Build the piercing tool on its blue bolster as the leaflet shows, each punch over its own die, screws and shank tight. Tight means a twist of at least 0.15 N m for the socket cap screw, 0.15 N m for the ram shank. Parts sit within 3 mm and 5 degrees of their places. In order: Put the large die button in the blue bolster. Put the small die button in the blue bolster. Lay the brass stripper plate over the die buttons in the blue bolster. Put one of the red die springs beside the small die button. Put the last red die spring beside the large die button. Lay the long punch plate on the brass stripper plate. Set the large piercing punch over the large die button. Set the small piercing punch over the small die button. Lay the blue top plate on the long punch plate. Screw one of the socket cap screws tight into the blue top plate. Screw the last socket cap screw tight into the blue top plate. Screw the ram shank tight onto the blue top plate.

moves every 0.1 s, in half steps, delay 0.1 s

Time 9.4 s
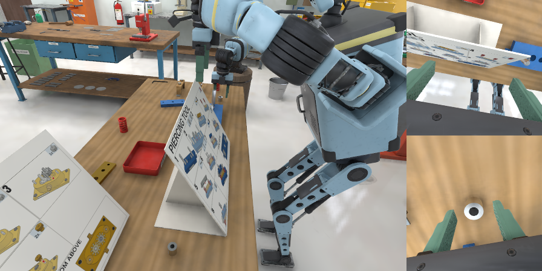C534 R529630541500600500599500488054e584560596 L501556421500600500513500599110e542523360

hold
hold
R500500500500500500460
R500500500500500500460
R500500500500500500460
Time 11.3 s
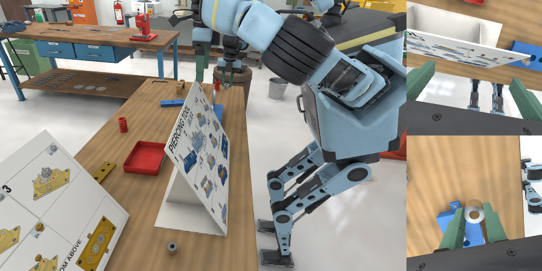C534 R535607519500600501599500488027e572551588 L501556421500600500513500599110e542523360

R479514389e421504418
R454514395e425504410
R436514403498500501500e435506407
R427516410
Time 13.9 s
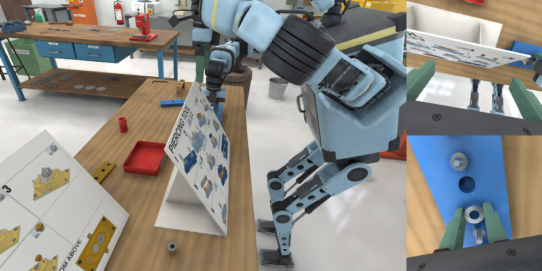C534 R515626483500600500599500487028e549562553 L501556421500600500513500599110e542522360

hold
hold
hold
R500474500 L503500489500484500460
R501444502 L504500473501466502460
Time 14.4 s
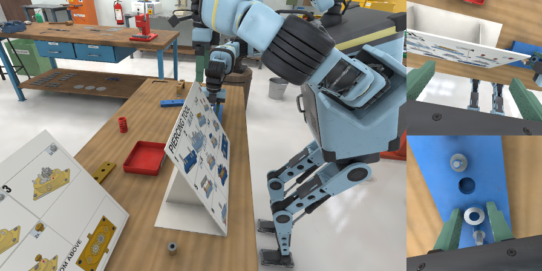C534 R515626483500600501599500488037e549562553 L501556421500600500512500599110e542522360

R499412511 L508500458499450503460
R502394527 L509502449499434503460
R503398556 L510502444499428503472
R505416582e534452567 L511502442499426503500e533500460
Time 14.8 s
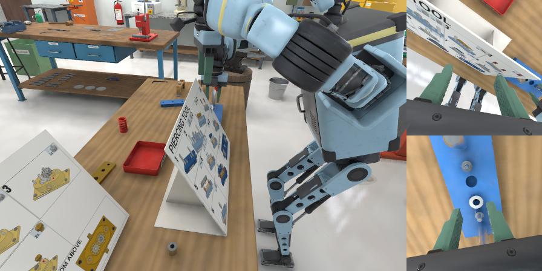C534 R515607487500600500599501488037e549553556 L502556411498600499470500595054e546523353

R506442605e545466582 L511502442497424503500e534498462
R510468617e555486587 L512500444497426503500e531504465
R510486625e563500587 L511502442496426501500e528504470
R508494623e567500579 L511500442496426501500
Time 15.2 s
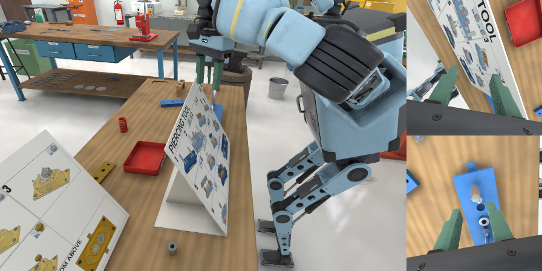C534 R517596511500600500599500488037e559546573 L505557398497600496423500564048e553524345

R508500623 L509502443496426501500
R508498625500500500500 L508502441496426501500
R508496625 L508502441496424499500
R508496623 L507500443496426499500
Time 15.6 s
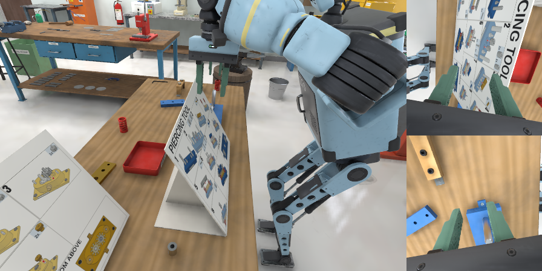C534 R519595538500600500599500488037e575547590 L507557385499600493401500513048e559525338

R508496623 L503500442496426499500
R508498617 L499502444496426499500e519504486
R506498599e545498523 L497502444496424499500e517502488
R505498568e530494514 L498500446497426499500e513504489
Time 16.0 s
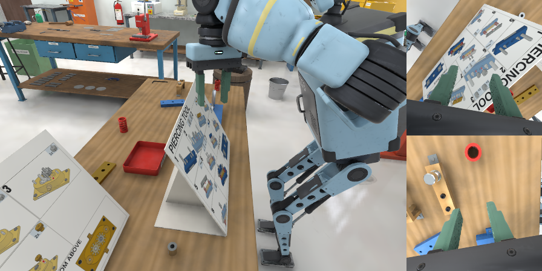C534 R521594564500600499599500488037e589549599 L507557373504600491410500457048e563527335

R503498535 L493502446497426497500e508504493
R501500510 L489502445497426497500e506506494
L487502447497426497500e503504497
L486500448497426497500e502500499
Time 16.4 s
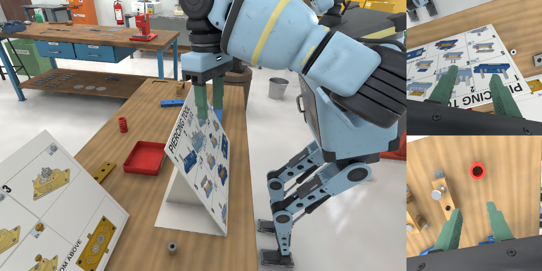C534 R521594571500600500599500488037e594548601 L506557361510599494447501415048e565528333

L484502449497426497500e498502501
L480500450497426499500e497496503
L476502451499426496500
L473502450499426496500
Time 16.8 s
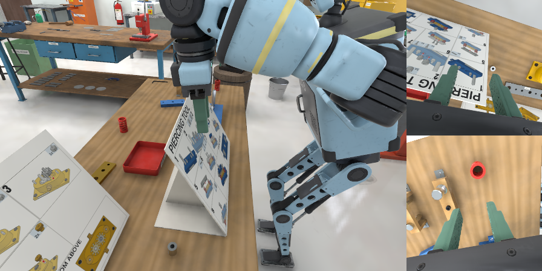C534 R521594571500600500599500488037e594548601 L501558348515599502509500400048e564528334

L472502450499426498500
L472506452499428498500
L472512450501426497500
L470522451501426497500
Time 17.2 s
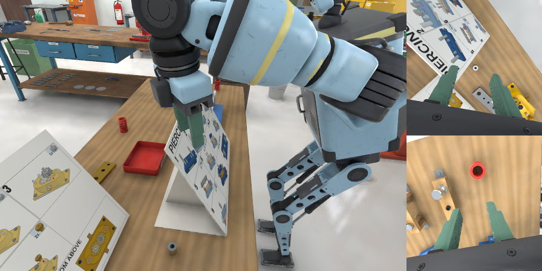C534 R521594571500600500599500488037e594548601 L495559337514598511561500421048e560528336

L470542451502426499500
L470562451502426499500
L475586453502434499500
L477604461502444499500
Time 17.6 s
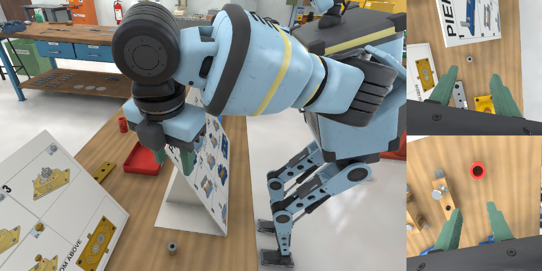C534 R521594571500600500599500488037e594548601 L488573327507598519593500464048e557534337

L482616470500458500500e503542489
L487620479500472500500e501540491
L493618490500484500500
L496616493500490500500
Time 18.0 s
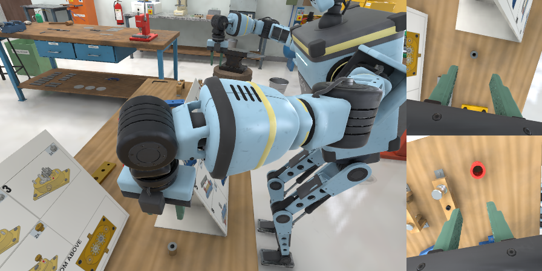C534 R521594571500600500599500488037e594548601 L486595322503598521599500486048e557540335

L499594496
L500564500
L500534500
L500510500
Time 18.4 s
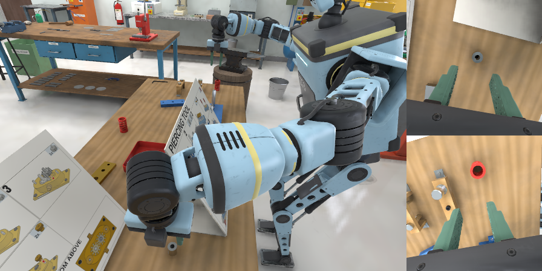C534 R521594571500600500599500488037e594548601 L485613322503598521599499489048e556549335

hold
hold
L504520511
L509542522
L512558524
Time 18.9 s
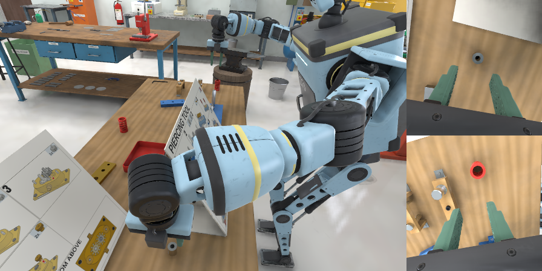C534 R521594571500600500599500488037e594548601 L486615323503598521599500489048e557550335

L509562520
L504552511
L501536504
L500518500
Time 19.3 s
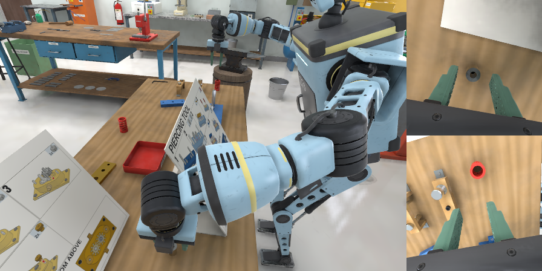C534 R521594571500600500599500488037e594548601 L487628327503598520599500489048e558554334

hold
hold
L500498500500500500460
L500500500500500500460
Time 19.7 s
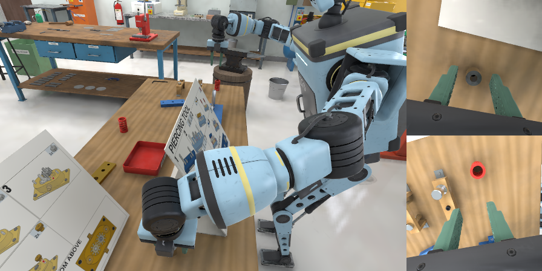C534 R521594571500600500599500488037e594548601 L487630327502598521599500489048e558555334

L500500500500500500460
hold
hold
hold
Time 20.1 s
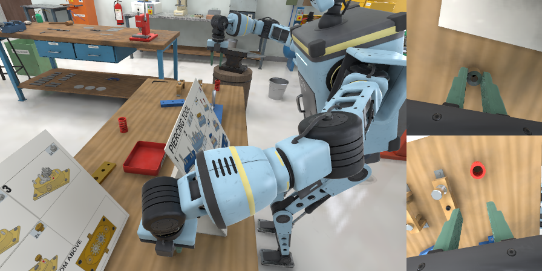C534 R521594571500600500599500488037e594548601 L487630327503598521599500489021e558555334

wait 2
L500474500
L500444500
L500410500
L501388502e514456491
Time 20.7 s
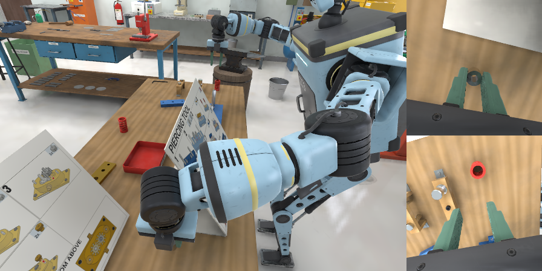C534 R521594571500600500599500488037e594548601 L487619327502598521599500489021e560551332

L501376502e513450496
L500376500
L500374500
L498374501
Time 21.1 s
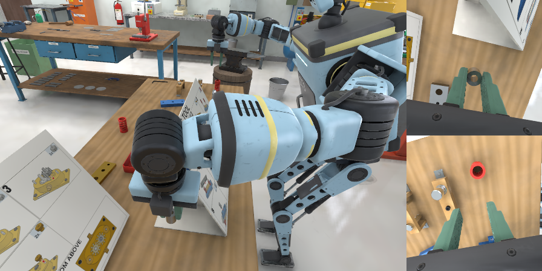C534 R521594571500600500599500488037e594548601 L487591327502598521599500489021e562541332

L501376502
L504378511500506500500
L517402541500522500500
L529430572500540500500e520470496
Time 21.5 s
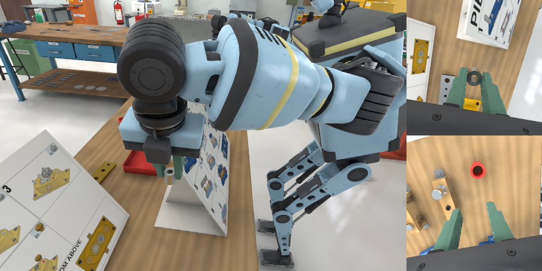C534 R521594571500600500599500488037e594548601 L489566331503598521598500482021e560532335

L540474594499554498500
L545510609501560497500
L547526613502562499500
L547528613502564499500
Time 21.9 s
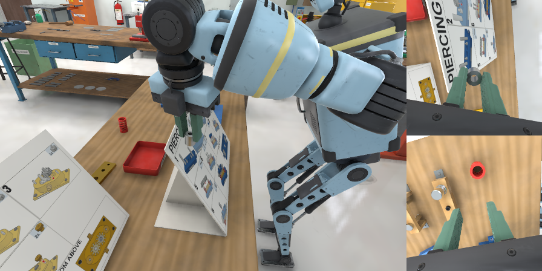C534 R521594571500600500599500488037e594548601 L497564350511598517585500447021e564531333

L547528615504564499500e498502501
L547530615503564497500e492498507
L545528616502564499500e478490517
L541530617502566499500
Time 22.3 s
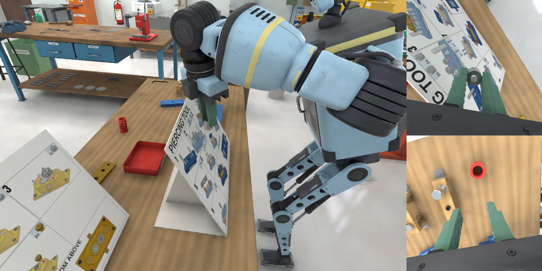C534 R521594571500600500599500488037e593548601 L507570374518598510551500414021e564532332

L535530617502564499500
L531530618501564497500
L528528619501566497500
L522528617502566499500e440484569
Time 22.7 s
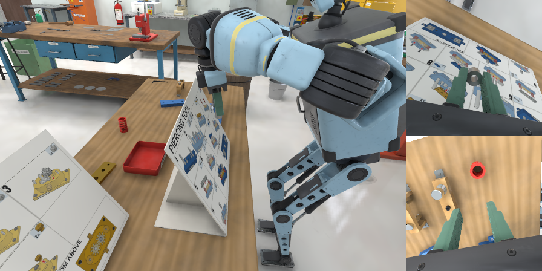C534 R521594571500600500599500488037e594548601 L515575400521598500504499400021e555529340

L519530618502564499500e441484578
L515528619502564499500e439488591
L509528619502564499500
L504528618502564499500
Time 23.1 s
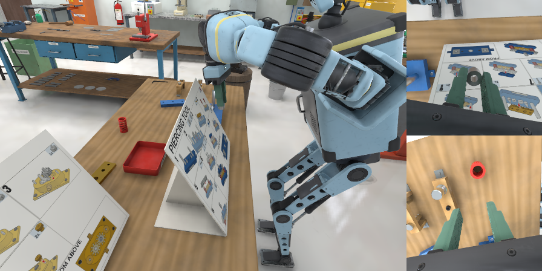C534 R521594571500600500599500488037e594548601 L518581425519598490456500410021e542526358

L500528620502564499500
L496526619503564501500e462510617
L494528619501564502500e471512625
L491526618501562502500e481512624
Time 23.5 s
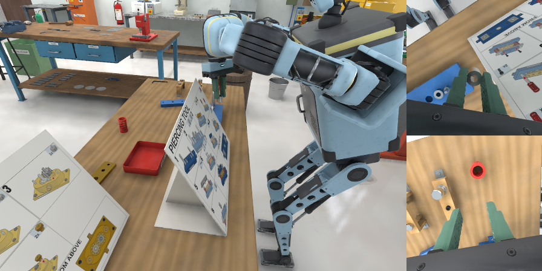C534 R521594571500600500599500488037e594548601 L519587452513598483419500442021e531528384

L490526621503564501500
L490528619503564501500
L490542614500560500500
L491558604500554500500
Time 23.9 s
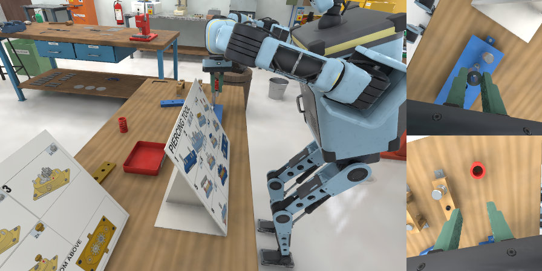C534 R521594571500600500599500488037e593548601 L517594478503598479401501486021e529532411

L494584573503540501500
L494602542503522501500
L495594516503508501500
L497570503501502502500
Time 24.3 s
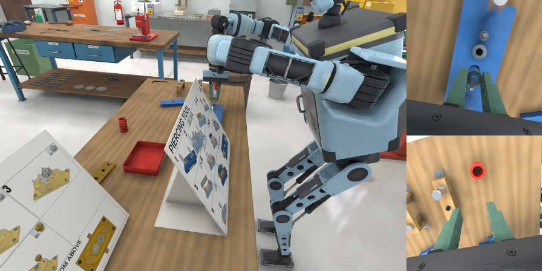C534 R521594571500600500599500488037e593548601 L517612492498598479401501511021e532543429

L499536498
L499512498
hold
hold
hold
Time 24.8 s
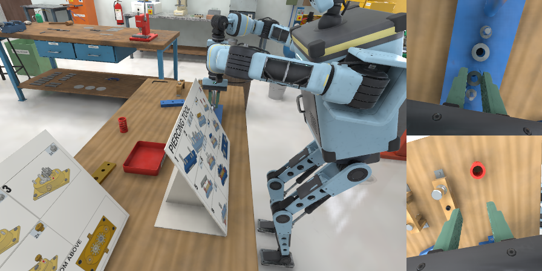C534 R521594571500600500599500488037e594548601 L516619492497598479401500512021e532549430

hold
L497508505
L495516510503500501500
L496516508
L499514503
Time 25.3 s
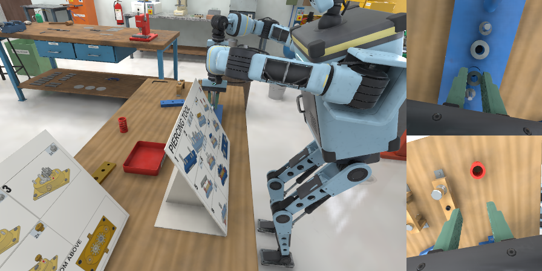C534 R521594571500600500599500488037e594548601 L516621493497598480401500512021e532550431

L500514500
L500514500
L500514500
L500514500
